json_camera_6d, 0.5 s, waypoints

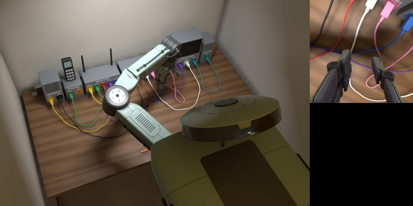R 36 -105 1624, -13 55 82, 61 -61 50, 36. Base. Camera 2123, 6 -61 -79
{"arm": {"position": [0.036, -0.105, 1.624], "rotation": [-0.783, -0.567, 0.256, 0.609, -0.612, 0.505], "gripper": 0.036}, "base": [0.000, 0.000, 0.000]}

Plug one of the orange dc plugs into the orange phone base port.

{"arm": {"position": [-0.015, 0.000, 1.540], "rotation": [-0.978, -0.188, -0.086, 0.098, -0.787, 0.609], "gripper": 0.044}, "base": [0.000, 0.000, 0.000]}
